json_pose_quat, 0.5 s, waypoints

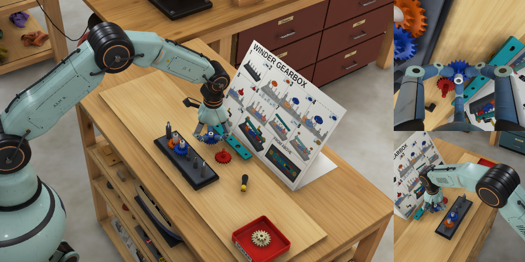R 559 -172 44, 0 0 -100, 99 -13 0, 24, tips 0 -20 132, 17 10 132, -18 10 132. Base. Camera -288 -1022 1222, 49 53 -69, 75 -66 2
{"arm": {"position": [0.559, -0.172, 0.044], "rotation": [0.003, -0.752, -0.659, 0.000], "gripper": 0.024, "thumb": [0.000, -0.020, 0.132], "index": [0.017, 0.010, 0.132], "middle": [-0.018, 0.010, 0.132]}, "base": [0.000, 0.000, 0.000]}

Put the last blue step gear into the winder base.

{"arm": {"position": [0.491, -0.183, 0.098], "gripper": 0.010, "thumb": [0.000, -0.018, 0.130], "index": [0.013, 0.008, 0.129], "middle": [-0.013, 0.008, 0.129]}}
